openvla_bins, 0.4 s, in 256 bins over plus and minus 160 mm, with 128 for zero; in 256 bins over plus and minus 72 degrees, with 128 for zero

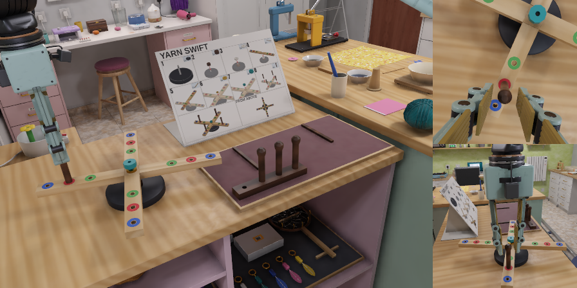R -364 12 849, 9 87 49, 47 40 -79, 40. Camera 555, -8 -87 -49

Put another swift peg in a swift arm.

128 115 121 128 128 128 59
